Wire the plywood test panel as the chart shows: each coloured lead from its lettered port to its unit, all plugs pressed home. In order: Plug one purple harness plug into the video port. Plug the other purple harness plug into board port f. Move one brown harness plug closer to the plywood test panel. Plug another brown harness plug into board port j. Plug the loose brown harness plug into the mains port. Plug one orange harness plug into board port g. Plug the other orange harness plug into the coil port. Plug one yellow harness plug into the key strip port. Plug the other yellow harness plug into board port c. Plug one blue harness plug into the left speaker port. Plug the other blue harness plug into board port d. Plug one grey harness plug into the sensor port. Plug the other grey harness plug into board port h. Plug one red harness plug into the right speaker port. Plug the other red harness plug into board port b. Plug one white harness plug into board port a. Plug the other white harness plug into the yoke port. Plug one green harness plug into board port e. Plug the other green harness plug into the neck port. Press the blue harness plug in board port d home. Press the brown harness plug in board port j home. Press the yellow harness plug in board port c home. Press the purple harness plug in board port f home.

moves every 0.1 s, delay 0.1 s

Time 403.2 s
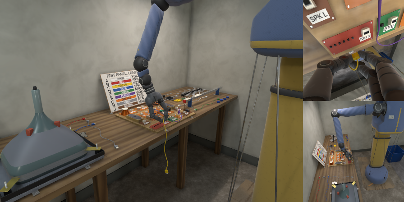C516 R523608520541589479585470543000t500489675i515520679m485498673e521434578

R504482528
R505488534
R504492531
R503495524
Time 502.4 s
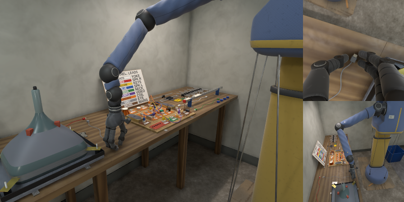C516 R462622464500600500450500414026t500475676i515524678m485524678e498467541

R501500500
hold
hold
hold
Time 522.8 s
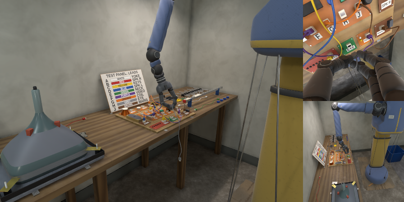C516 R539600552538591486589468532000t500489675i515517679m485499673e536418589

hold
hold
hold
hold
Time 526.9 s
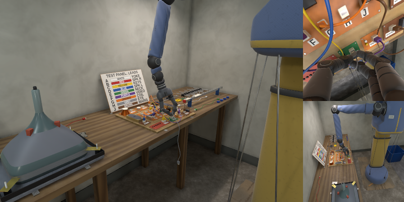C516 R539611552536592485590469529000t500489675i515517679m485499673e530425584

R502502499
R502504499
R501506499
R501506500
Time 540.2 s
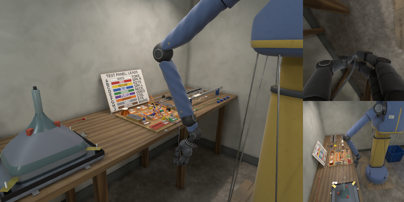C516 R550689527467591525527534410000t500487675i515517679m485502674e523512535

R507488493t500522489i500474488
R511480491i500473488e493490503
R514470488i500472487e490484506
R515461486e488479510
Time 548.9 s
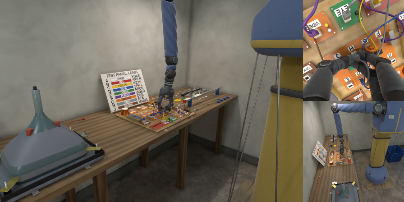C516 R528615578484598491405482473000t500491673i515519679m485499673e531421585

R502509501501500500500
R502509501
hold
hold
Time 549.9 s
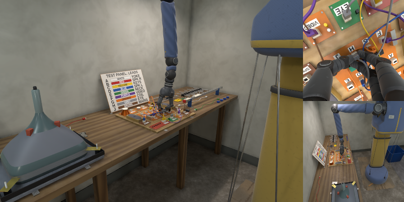C516 R528616578484598492405482473000t500489673i515519679m485500672e531422585

R497498500t500488504m500524507
R498495501t500489503m500527507
R497492502t500490503m500529508
R498490501501499500500t500495501i500502500m500528507
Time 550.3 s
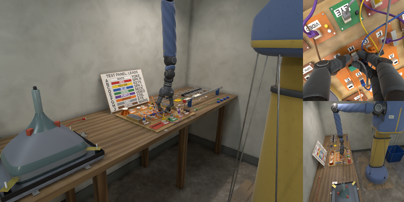C516 R528614578487599494405485473017t500477677i515520678m485513675e532419586

R500487498502499499500t500500499
R501483496504500497500t500499499i500504500m500510500
R502482491504500496500m500504499
R502483486504500496500t500497500i500505500
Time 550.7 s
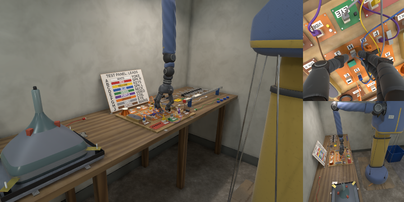C516 R527608577489599498405489472032t500475677i515523678m485536680e535412587

R502483484504500496500i500505500m500499499
R501483482504500496500t500498500i500506500m500498499
R501482484m500496499e509488504
R501480487t500499500i500501500m500494499e512487505
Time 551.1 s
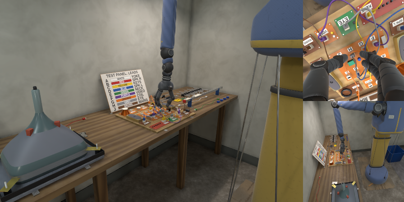C516 R528602572494600502404495471036t500472677i515527678m485535679e537408588

R502478492i500499500m500493500
R503479496m500495500
R501487498
R501496498
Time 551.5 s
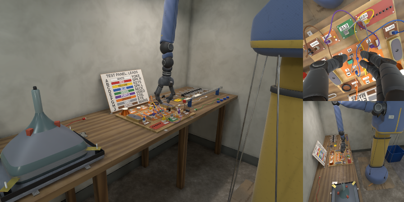C516 R528592568494600503404495471034t500471677i515528678m485528678e543399590

hold
hold
R501500500
hold
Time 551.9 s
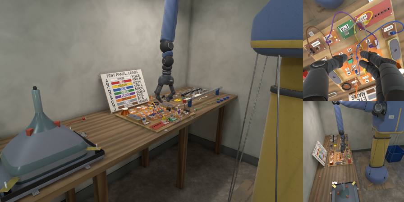C516 R528592568495600503404496471034t500471677i515528678m485528678e543399590

R501496500
R501492499
R501485500
R501479499
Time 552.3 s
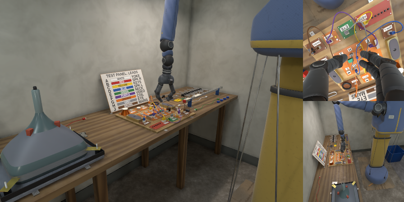C516 R528590568495600503404496471034t500471677i515528678m485528678e545396590

R501475499
R501475500
R501480500
R501486499
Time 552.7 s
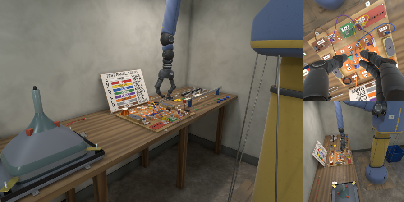C516 R528579568494600503404495471034t500471677i515528678m485528678e550387591

hold
R500499499
hold
hold
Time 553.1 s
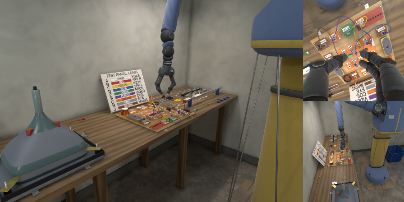C516 R528577568495600503404496471034t500471677i515528678m485528678e551386591

R501500499
hold
hold
R501500499
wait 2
Rt500497501i500503501m500503501
Rt500482505i500518504m500518504
Rt500463506i500540505m500537505
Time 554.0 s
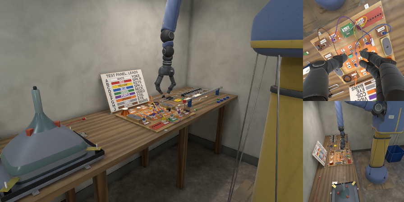C516 R528577568495600503404496471037t500469678i515530679m485530679e551385591

Rt500448501i500548501m500553500
Rt500458496i500544496m500541497
Rt500475494i500527494m500527494
Rt500486495i500513496
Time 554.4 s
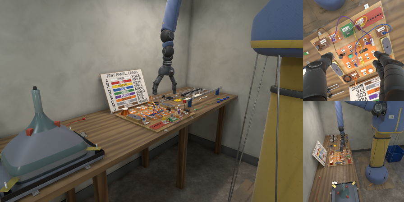C516 R528577568495600503404496471143t500416680i515583681m485582681e551385591

hold
hold
R496500498501497500500t500501500
R489500497501492500500t500506500i500496500m500496500
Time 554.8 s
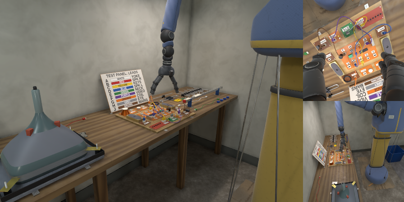C516 R528577568495600503404496471152t500406676i515590678m485590678e551386591

R479500495501486499500t500513500i500488500m500488500
R471501494501480499500t500512500i500488500m500488500e493508499
R461501491502474499500t500510500i500489500m500489500e491511499
R455500490502470499500t500507500i500489500m500489500
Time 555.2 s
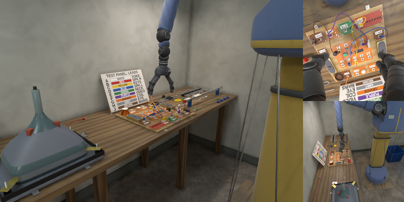C516 R518577566495600503414497450135t500420677i515578679m485578679e548388590

R453500490502468499500t500506500i500489500m500489500
R452500490502467499500t500506500i500489500m500489500
R452500490502467499500t500507500i500489500m500489500
R452500490502467499500t500507500i500489500m500489500
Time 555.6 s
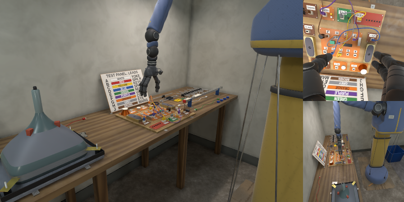C516 R498577562495600503446500416114t500428677i515565678m485564678e542394588

R452500490502468500500t500508500i500489500m500489500
R453500490502468500500t500509500i500489500m500489500
R453501490502467500500t500509499i500489497m500489497
R453502490502467499500t500509499i500488492m500488491
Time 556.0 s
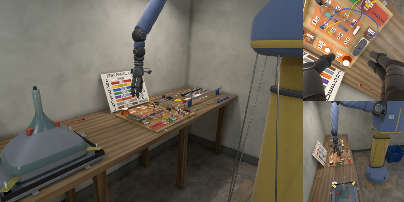C516 R478577558495600503491502400090t500438677i515551678m485551678e535401586

R453505490503468499500t500509500i500488487m500488486
R453507490503468500500t500509500i500488485m500488485
R454510489502467500500t500512493i500489489m500489490
R455512489502467499500t500512489i500490495m500490496
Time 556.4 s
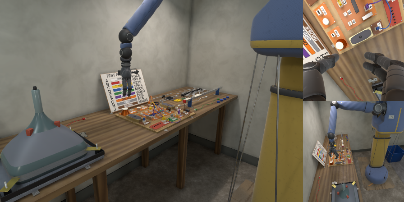C516 R457580554495600503537504407062t500449676i515534663m485534663e527413582

R455513489502467499500t500512485i500491499m500491499
R455513489502467500500t500512488i500495500m500494500
R455513490502468500500t500509493i500496500m500496500
R455513490503468500500t500507498
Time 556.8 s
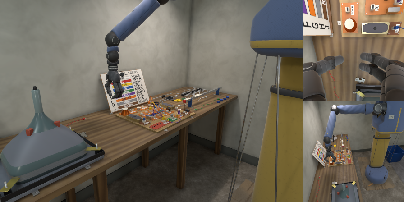C516 R440584551496600502572504431038t500464661i515526660m485525660e522426578

R454513489503467500500t500505500
R456513489502468500500t500505500e475543469
R461512490502471499500m500499499e477538467
R465509492502475500500t500505499i500497499m500497499
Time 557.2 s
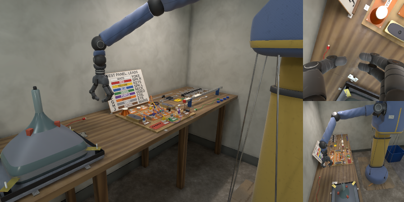C516 R419591546497600502597504475028t500473659i515524660m485523660e511447566

R476507494502482500500t500501499i500499499m500499499
R486503497502489501500t500503498i500497498m500497499
R495501498t500500501i500501500m500501500
Rt500500501
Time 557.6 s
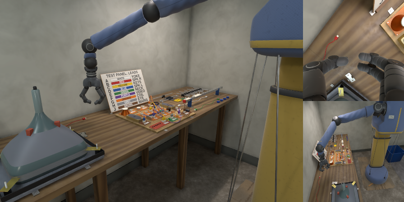C516 R409593544497600503600503499022t500476657i515521659m485521659e507453559

R502500500500500501500m500502501
hold
R501500500
hold
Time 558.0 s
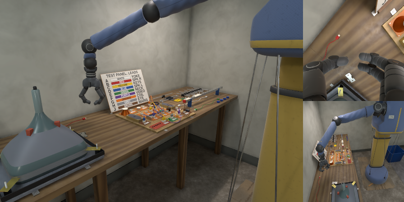C516 R409593544496600503600504499024t500476659i515523660m485523660e507453559

B501496500
B502488500
B502480500
B503474500
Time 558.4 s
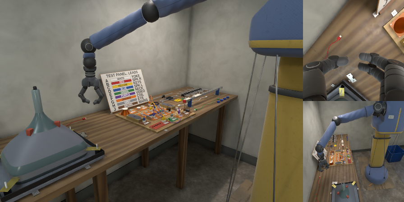C516 R406593547496600503600504499024t500476659i515523660m485523660e503453562

B504470500
B505468500
B504470500
B503474500
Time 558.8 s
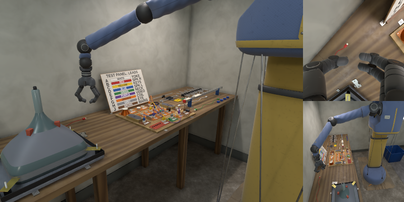C516 R397594556496600503600504499024t500476659i515523660m485523660e494453571

B503481500
B502489500
hold
hold
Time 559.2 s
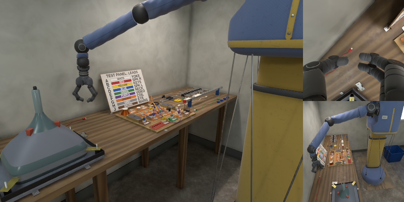C516 R393593559496600503600504499024t500476659i515523660m485523660e491453575

hold
hold
hold
R500505500
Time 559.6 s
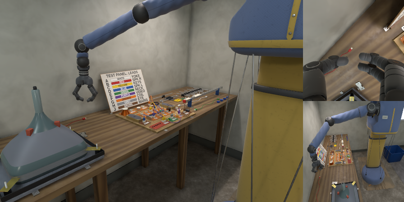C516 R393593559496600503600504499024t500476659i515523660m485523660e491453575

R499511500
R497523500
R494532501
R493537500
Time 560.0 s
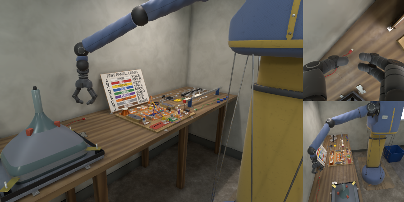C516 R391602560496600503600504499024t500476659i515523660m485523660e488460569

R493535500
R495527500
R498517500
R500507501
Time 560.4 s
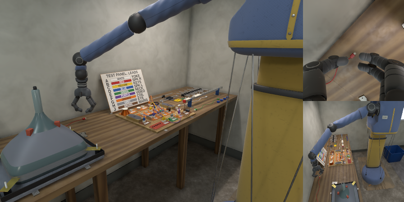C516 R388614560496600503600504499024t500476659i515523660m485523660e485469560

hold
hold
hold
hold
hold
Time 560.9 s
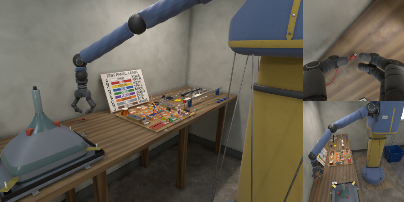C516 R388615560496600503600504499024t500476659i515523660m485523660e485470560

hold
R502499501
hold
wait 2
R501505499
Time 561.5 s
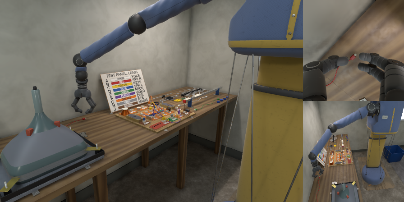C516 R388615560496600503600504499024t500476659i515523660m485523660e485470560

R501510498
R500516497501499499500
R499519498
R500517497
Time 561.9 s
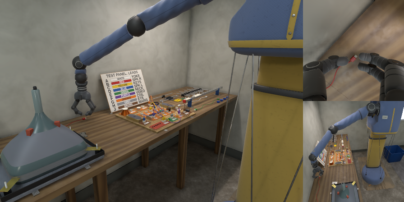C516 R387621559497600504600503500024t500476659i515523660m485523660e483476553

R502510499
R503504500
R503501500
hold
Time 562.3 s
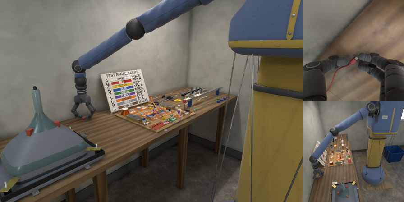C516 R387624560497600504600503500024t500476659i515523660m485523660e483478550

hold
R502501499
R502503499
R502505499
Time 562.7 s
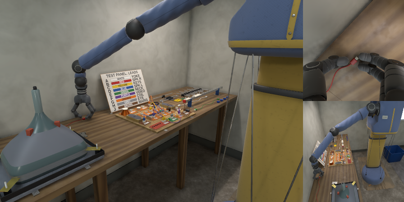C516 R387625559497600504600503500024t500476659i515523660m485523660e483479549

R503505500
R503505500
R503505500
R502498500
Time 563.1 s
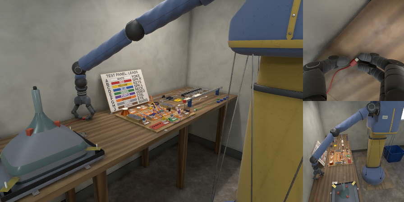C516 R387626559497600504600503500024t500476659i515523660m485522659e482480547

hold
hold
hold
hold
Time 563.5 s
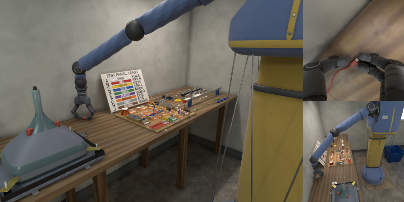C516 R387626560497600504600503500024t500476659i515523660m485523660e482480548

R503499499
Rt500506500i500496500m500495500
hold
Ri500496500m500495500
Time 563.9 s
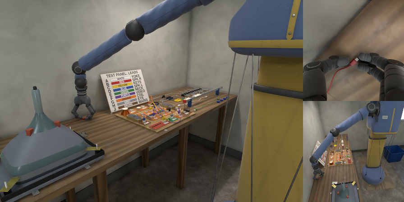C516 R387626559497600504600503500017t500480659i515520660m485520660e482480548

Rt500503500i500496500m500495500
Rt500503500i500496501m500495500
Ri500496501m500495500
Rt500503500i500495500m500495500
